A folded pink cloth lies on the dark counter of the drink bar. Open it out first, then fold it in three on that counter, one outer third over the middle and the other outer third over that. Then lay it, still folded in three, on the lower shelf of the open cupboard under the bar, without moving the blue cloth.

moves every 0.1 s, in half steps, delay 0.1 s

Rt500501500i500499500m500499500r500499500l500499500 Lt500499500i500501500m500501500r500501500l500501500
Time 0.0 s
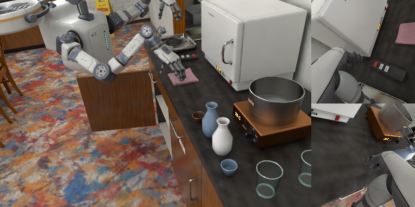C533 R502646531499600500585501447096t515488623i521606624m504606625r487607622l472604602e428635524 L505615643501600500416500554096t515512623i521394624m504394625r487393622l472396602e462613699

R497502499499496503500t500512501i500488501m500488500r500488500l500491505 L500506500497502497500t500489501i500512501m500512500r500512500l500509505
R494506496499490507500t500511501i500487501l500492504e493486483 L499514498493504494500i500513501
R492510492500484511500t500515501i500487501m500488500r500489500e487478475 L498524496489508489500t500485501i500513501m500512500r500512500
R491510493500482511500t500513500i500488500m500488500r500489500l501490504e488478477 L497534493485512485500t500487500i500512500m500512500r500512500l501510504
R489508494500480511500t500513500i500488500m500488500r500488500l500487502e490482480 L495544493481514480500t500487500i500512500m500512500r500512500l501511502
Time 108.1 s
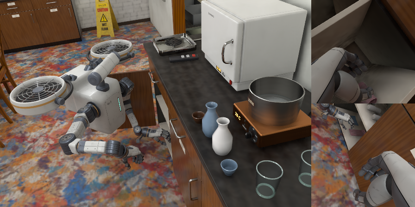C533 R444746494500600500554500584030t515524624i521569626m504569625r487569622l473572610e374710496 L484821609567571480432570521035t515478624i521428625m504428625r488428622l472425610e413770680

L478506472500524500500
L485504480498518501500
L494502490
L497500497500502500500
hold
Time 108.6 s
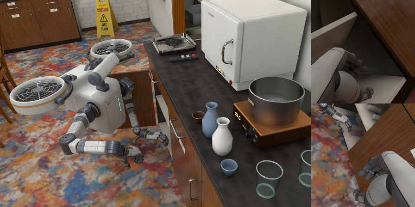C533 R444746494500600500554500584030t515524624i521569626m504569625r487569622l473572610e374710496 L479822602563571467437571533035t515478624i521428625m504428625r488428622l472425610e418769683

hold
hold
hold
hold
hold
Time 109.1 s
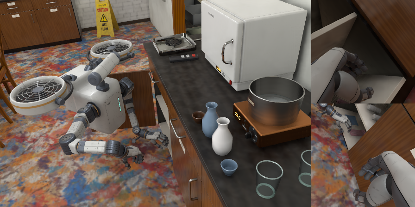C533 R444746494500600500554500584030t515524624i521569626m504569625r487569622l473572610e374710496 L478822602563571467437571533035t515478624i521428625m504428625r488428622l472425610e417769683

hold
hold
hold
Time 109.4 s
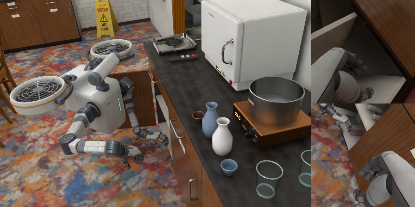C533 R444746494500600500554500584030t515524624i521569626m504569625r487569622l473572610e374710496 L478822602563571467437571533035t515478624i521428625m504428625r488428622l472425610e417769683

hold
hold
hold
hold
hold
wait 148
done
